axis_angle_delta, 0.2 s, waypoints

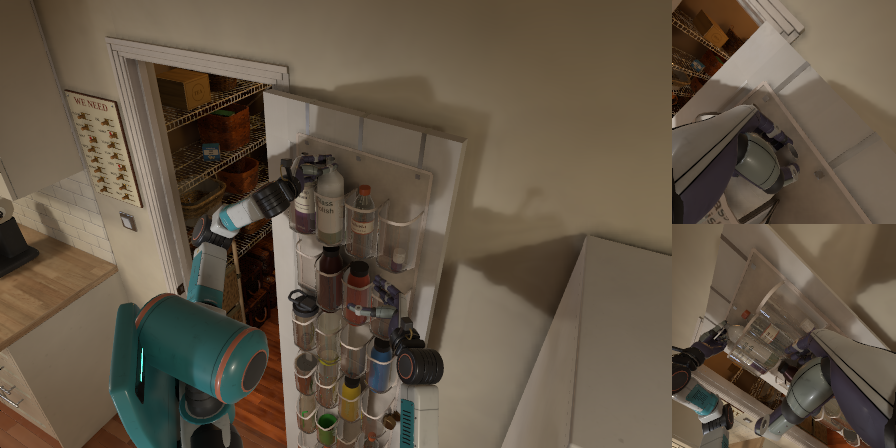R 411 131 1677, -61 80 0, 80 61 0, 93, tips 15 -10 122, 22 104 119, 4 105 123, -13 105 120, -29 101 99. L 415 444 1866, 100 8 1, 8 -100 0, 24, tips 16 -27 122, 24 -66 123, 6 -67 123, -8 -29 64, -17 -31 56. Camera 87 -592 2395, 27 79 -55, 95 -31 2

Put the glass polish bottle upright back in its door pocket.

right position: 0.2 -0.1 0.0; thumb: 0.0 -0.1 0.1; index: 0.0 0.1 0.0; middle: 0.0 0.0 0.0; ring: 0.0 0.0 0.0; little: 0.0 0.0 0.0
left position: 0.3 -0.1 0.0; gripper: 4.0; thumb: 0.0 0.8 0.0; index: 0.0 -1.2 0.0; middle: 0.0 -0.8 0.0; ring: 0.0 0.0 0.5; little: 0.0 0.0 0.5
